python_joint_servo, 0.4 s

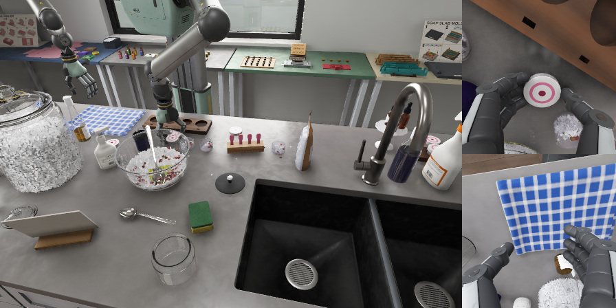R joints 100 52 -118 127 -69 -8 60, 398 -243 1057, 0 0 -100, -22 98 0, 78, tips 0 -50 145, 23 46 147, 0 46 147, -23 47 147. L joints 83 44 -125 117 -56 -22 109, 369 228 928, 0 1 -100, -66 75 1, 58, tips 0 43 145, 23 -23 147, 0 -33 147, -23 -26 147. Torso joints 930. Base. Camera 1113 936 1597, -69 -38 -62, -47 88 -3
right.servo_j([1.739, 0.901, -2.067, 2.215, -1.212, -0.134, 1.040])
right.gripper.move(0.078)
right.move_thumb(0.000, -0.050, 0.145)
right.move_index(0.023, 0.046, 0.147)
right.move_middle(0.000, 0.046, 0.147)
right.move_ring(-0.023, 0.047, 0.147)
left.servo_j([1.447, 0.776, -2.178, 2.047, -0.980, -0.387, 1.907])
left.gripper.move(0.058)
left.move_thumb(0.000, 0.043, 0.145)
left.move_index(0.023, -0.023, 0.147)
left.move_middle(0.000, -0.033, 0.147)
left.move_ring(-0.023, -0.026, 0.147)
torso.move(0.930)
base.move(0.000, 0.000, 0.000)

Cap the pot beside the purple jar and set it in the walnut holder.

right.move_thumb(0.000, -0.049, 0.145)
right.move_middle(0.000, 0.047, 0.147)
right.move_ring(-0.023, 0.046, 0.147)
left.servo_j([1.445, 0.774, -2.178, 2.045, -0.981, -0.388, 1.908])
left.gripper.move(0.038)
left.move_thumb(0.000, 0.010, 0.137)
left.move_index(0.023, -0.007, 0.141)
left.move_middle(0.000, -0.016, 0.143)
left.move_ring(-0.023, -0.008, 0.142)
